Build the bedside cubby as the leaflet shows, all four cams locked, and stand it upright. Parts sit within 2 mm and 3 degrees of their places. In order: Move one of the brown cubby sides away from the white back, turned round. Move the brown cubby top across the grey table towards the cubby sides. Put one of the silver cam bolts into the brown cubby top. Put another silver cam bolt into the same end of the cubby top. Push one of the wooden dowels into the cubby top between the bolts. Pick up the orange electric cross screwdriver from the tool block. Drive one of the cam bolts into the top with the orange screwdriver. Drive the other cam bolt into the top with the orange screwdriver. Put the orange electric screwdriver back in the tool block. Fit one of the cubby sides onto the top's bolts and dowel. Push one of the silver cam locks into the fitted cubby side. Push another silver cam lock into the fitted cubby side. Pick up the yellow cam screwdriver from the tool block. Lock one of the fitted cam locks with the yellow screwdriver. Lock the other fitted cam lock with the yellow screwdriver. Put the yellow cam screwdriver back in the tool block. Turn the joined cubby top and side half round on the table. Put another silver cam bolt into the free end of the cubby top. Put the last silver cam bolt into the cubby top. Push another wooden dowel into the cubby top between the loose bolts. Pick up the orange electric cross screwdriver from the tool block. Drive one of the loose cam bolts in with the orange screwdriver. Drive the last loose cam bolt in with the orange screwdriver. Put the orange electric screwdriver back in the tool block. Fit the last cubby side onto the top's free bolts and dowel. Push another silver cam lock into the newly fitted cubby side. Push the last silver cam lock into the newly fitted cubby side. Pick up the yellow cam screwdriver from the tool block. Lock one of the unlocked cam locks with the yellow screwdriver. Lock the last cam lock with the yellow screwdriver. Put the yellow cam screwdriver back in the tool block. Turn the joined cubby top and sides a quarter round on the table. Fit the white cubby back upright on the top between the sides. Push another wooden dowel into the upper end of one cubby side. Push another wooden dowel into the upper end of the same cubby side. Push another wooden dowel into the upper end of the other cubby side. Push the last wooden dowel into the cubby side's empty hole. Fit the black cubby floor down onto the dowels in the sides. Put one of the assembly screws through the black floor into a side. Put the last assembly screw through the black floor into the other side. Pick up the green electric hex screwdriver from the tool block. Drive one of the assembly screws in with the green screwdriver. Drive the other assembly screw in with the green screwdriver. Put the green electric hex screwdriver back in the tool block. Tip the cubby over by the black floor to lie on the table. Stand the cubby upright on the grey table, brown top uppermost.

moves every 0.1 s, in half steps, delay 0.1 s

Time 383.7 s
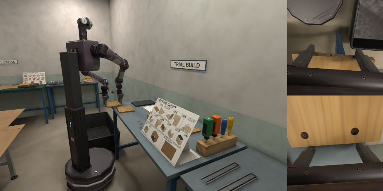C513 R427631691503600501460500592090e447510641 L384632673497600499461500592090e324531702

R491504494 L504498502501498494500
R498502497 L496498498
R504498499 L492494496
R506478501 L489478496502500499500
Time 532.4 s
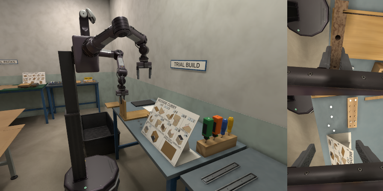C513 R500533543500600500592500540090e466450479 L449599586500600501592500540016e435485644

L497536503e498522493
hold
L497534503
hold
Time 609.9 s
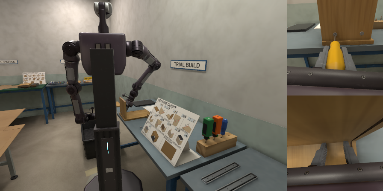C513 R449625597452585480461500592036e525506591 L418624584591501540540513409027e364550531

hold
hold
hold
hold
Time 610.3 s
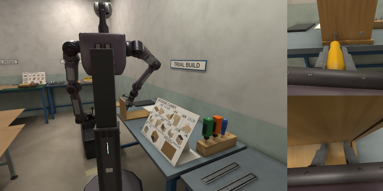C513 R449625597452585480461500592036e525506591 L418624584591501540540513409027e364550531

hold
hold
hold
hold
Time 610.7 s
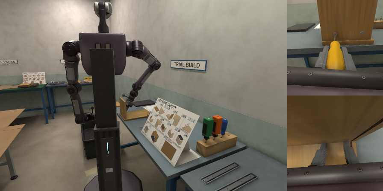C513 R449625597452585480461500592036e525506591 L418624584591501540540514409027e364550531

hold
hold
R489496491 L508494499
R497496494 L497494494
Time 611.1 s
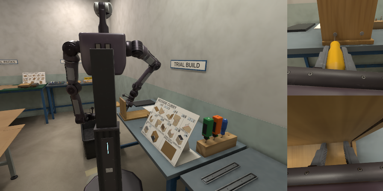C513 R449625597452585480461500592036e525506591 L418624584591501540540514409027e364550531

R506498499 L487494491
R514498503 L481494488
L485496490
R504498500 L492498495
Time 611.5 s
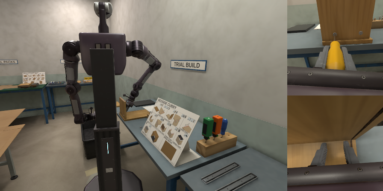C513 R450625598450584479461500592036e526506590 L415624582592501540539515409027e362550530

hold
hold
R503500488 L506498485e490498497
R509500475 L513500469e481496494
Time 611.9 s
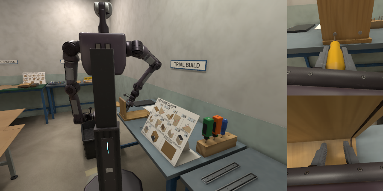C513 R451625598450584478460500592036e526506590 L414624582592501540539515409027e362550530

R514498461 L519500452e473496491
R519498452 L524500440e467494490
R522498448500502500500 L527500434e467494488
R522498448 L527500436e475494485
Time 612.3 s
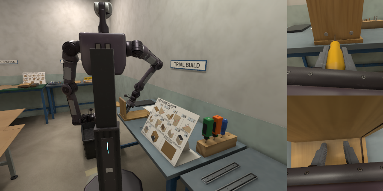C513 R454625591450584478460500592036e530505587 L418624573592501540539515409027e356549528

R519500450 L521500450e485498486
R519500452 L516500465498500498500e489498489
R516500461e521502476 L508500481483502492500e485496492
R511498471e518504478 L503498492461502484500
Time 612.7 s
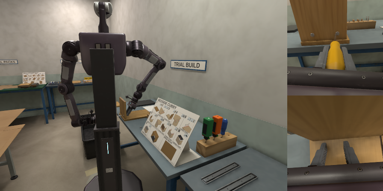C513 R458625580450584479461500592036e536505583 L423624562592500540540514409027e352548525

R506498485 L498498496438500475500
L498498498421500468500
L498498498413500463500
R498500498 L500498496413500463500
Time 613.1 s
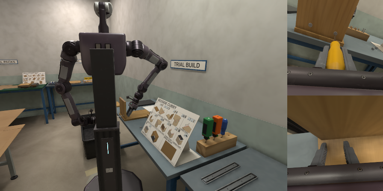C513 R460625576450584479461500592036e538505580 L424624561592501539537467413027e346546524

L500496496413500465500
L500496498413500465500
L500496498413500465500
L498498498411500465500
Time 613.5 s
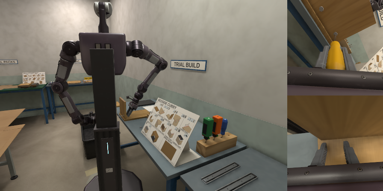C513 R460625576450584479461500592036e538505580 L424624561592501538520412456027e342544522

L498496500411500463500
L498496500413500463500
L500498498413500465500
L500498500413500465500
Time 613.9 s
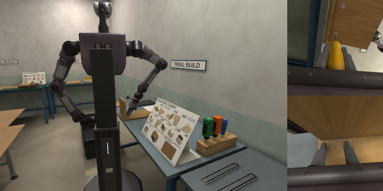C513 R460625576450584479461500592036e538505580 L424623561593501537492403522027e339543519

L498498500413500465500
L498498500413500465500
L498498502413500463500
L498498500415500465500
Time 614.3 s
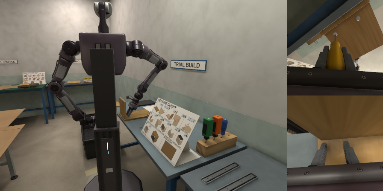C513 R460625576450584479461500592036e538505580 L424623561593501537470442576027e339543516

L500500500431500471500
L500500500452500479500
L500498500475500489500
hold
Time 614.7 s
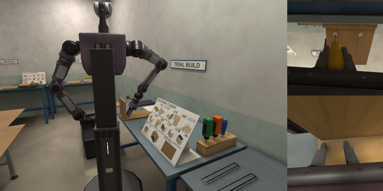C513 R460625576450584479461500592036e538505580 L424623562593499537463496593027e340543514

L498500498
hold
L500498498500500500500
hold
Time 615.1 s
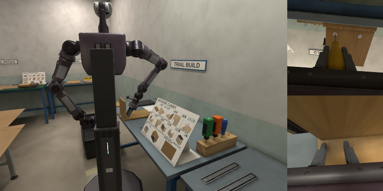C513 R460625576450584479461500592036e538505580 L423623562593499537463500593027e340543514

hold
R498498496
hold
hold
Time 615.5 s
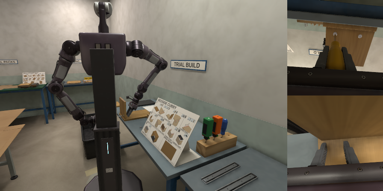C513 R460625576450584479461500592036e538505580 L424623562593500537463500593027e340543514

hold
R492500497 L504502498500498496500
R486500495 L510504499501496494500
R486500495 L512502499
R490500495 L508500501
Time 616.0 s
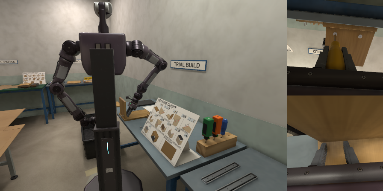C513 R458625576450584479461500592036e537506580 L425623562592497539461501592027e342544514

L506498501
R494498495500502500500 L506498501
L508500501
L506500501502500500500
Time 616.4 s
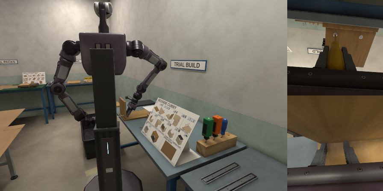C513 R458625575450584479462500592036e537506580 L427623562592497539461501592027e343545514

L506498501514500505500
L506498501525500511500
L506498501541500516500
L506498501552502522500
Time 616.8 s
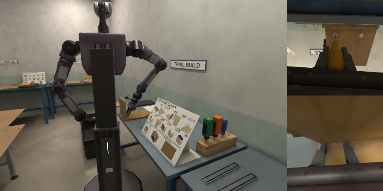C513 R458625575450584479462500592036e537506580 L427624562592496539461491592027e344545515

L506498501558502526500
L508498501560500526500
L508498501558500524500
L506498501558500524500
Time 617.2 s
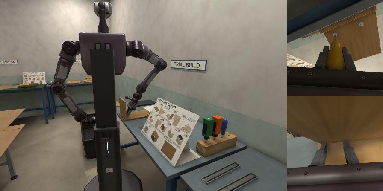C513 R458625575450584479462500592036e537506580 L427624562593497537467448579027e343545517

L508498501560500526500
L506500501560500526500
L506500501558500524500
L506500501558500526500
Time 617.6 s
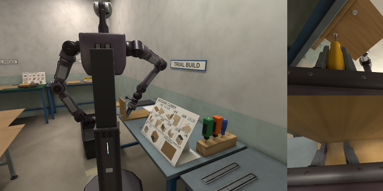C513 R458625575450584479462500592036e537506580 L427624562593498536479415548027e343545519

L506498501558500526500
L506500501558502526500
L506500501560502526500
L508500501560500526500
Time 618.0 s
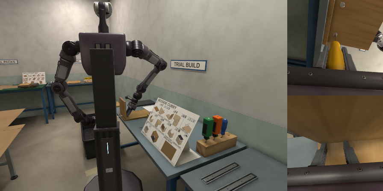C513 R458625575450584479462500592036e537506580 L427624562593499536497400507027e342545521

L508500501558500526500e508502519
L506500501558500526500
L506500501558500526500
R494498497 L506500503558502526500
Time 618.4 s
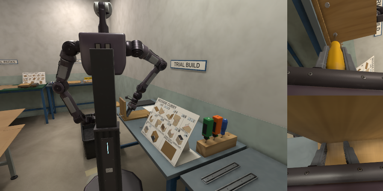C513 R458625575450584479462500592036e537506580 L427624562593501536515408464027e344545524

L506500503558502526500
L506500501556500526500
L506500501546500521500
L506500501535500516500
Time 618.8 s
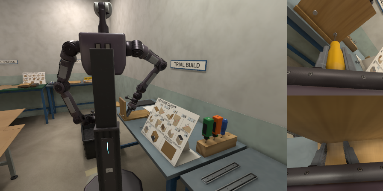C513 R458625575450584479462500592036e537506580 L427624562593502537530436429027e345545526

L506500501519500510500
hold
hold
R487498493 L514500503
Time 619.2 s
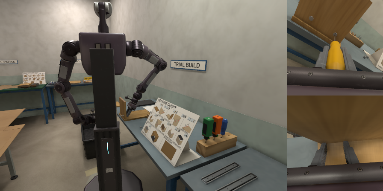C513 R458625575450584479462500592036e537506580 L427624562593503537534450420027e345545527

R483498492 L517500506
R481496490 L519500506504500502500
L519500506512500505500
L519500506517500510500
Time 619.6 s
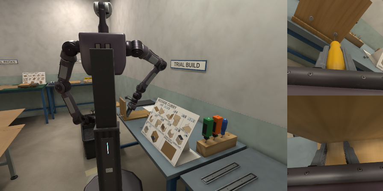C513 R458626575452585480462500592036e537506580 L427624562593502537533451419027e346546527

L519498506521500512500
L519500506525500513500
L519500506525500513500
L519500508525500513500
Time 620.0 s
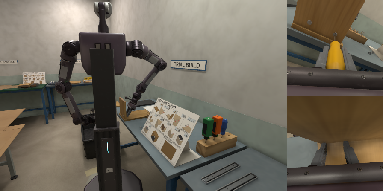C513 R458626575452585480462500592036e537506580 L427624562593502538536467413027e347546527

L519500508525500513500
L519498506525500513500
L519498506525500513500
L519500508525500513500
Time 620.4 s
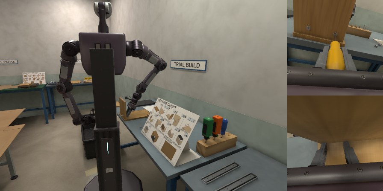C513 R458626575452585480462500592036e537506580 L427624562592502539539488409027e348546527

L519500508525500513500
L519498508527500513500
L519498508529500515500
L519498508525500513500
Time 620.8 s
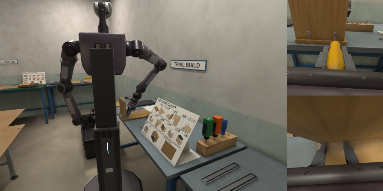C513 R458626575452585480462500592036e537506580 L427624562592503539539506408027e349546528

L519498506517500508500
L519498506512500505500
hold
hold
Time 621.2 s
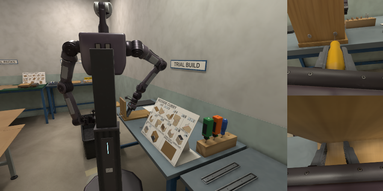C513 R458626576452585480462500593036e537506580 L426624563592504540538520410027e349546529

hold
hold
hold
hold
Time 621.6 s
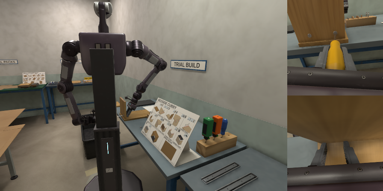C513 R458626576452585480463500593036e537506580 L426625563592505540538520410027e349546529

hold
hold
R489496493 L508492499
R494496497 L496492496
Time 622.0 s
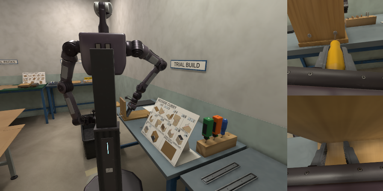C513 R458625576452585480463500593036e537506580 L426625562592505540538520410027e348546529

R504498500 L487494493
R512498503 L477494490
R510498503 L481498490
R504498500
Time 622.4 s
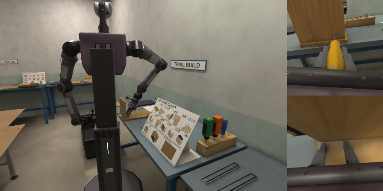C513 R459625576450584479462500593036e538506580 L424624562592504539538521410027e347546528

hold
hold
R506488501 L487500493
R514476503 L473494485
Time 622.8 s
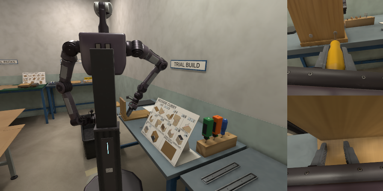C513 R460625576450584479462500592036e538506579 L423624561592503539538521410027e347546528

R521462506 L475470473
R529452509 L490444465
R531448511 L512426461e427454528
R529446515 L534414463e435452523
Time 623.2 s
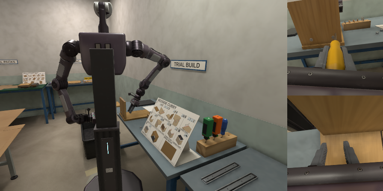C513 R465616578450584480462500593036e543499576 L419616555592504540538521410027e338541530

R527434527503502494500 L544406462500500498500e449456525
R524424541503506486500 L544408464e458464514
R521420546504506482500 L535426472e469472505
R519418548504506482500 L524446478
